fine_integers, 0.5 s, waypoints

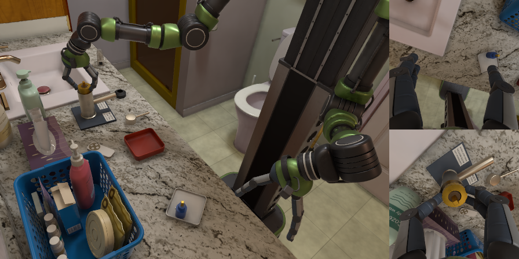R 619 -466 151, -9 5 -99, -85 52 10, 37, tips 0 -28 144, 12 27 146, -12 26 146. L 478 299 215, 34 0 -94, 24 -97 9, 126, tips 0 75 145, 12 -74 147, -12 -74 147. Base. Camera 885 431 776, -52 -53 -67, -78 61 13
61851,-46640,15107,15153,-26918,-1371,3697,0,-2756,14422,1152,2694,14628,-1151,2607,14607,47850,29915,21543,30218,3977,5353,12610,0,7518,14543,1152,-7408,14653,-1151,-7408,14653,0,0,0

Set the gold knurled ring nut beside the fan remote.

61771,-46023,20680,14076,-27518,-1428,2251,0,607,12950,1152,-75,13626,-1152,103,13670,47831,29920,21552,30218,3977,5344,12610,0,7519,14542,1152,-7410,14652,-1151,-7410,14652,7,-14,-1
